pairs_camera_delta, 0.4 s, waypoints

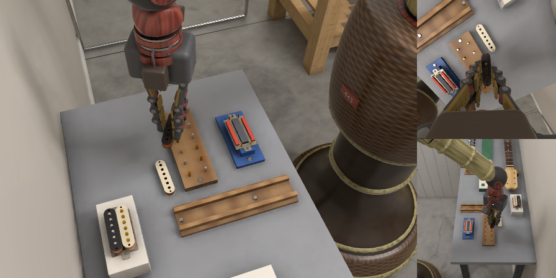R -66 -28 714, 0 60 80, -99 -13 10, 17. Camera 644, 0 -60 -80

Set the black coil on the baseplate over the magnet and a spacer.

position x=+80 y=-16 z=+12 rotation rx=+0.1 ry=-10.1 rz=-14.1 grip=-4
